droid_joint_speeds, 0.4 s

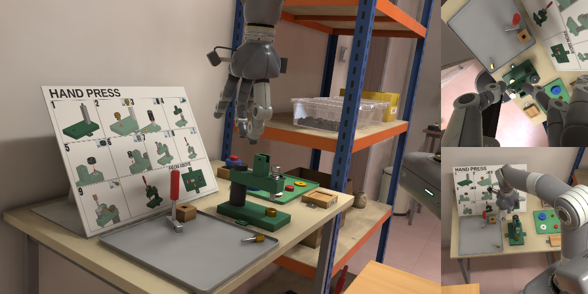R joints -27 9 -28 115 -15 66 48, 505 -4 211, 1 -3 -100, 37 -93 3, 31, tips 0 -28 175, 30 122 159, 0 26 178, -30 124 157. Torso joints 705. Camera 508 816 343, 6 -98 -21, -99 -8 9

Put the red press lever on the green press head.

[0.24, 0.28, 0.29, -0.35, 0.10, 0.04, -1.71, 0.79, 0.000, 0.000, 0.000, 0.000, 0.000, 0.000, 0.000, 0.000, 0.000, 0.000, 0.000, 0.000, 0.000]
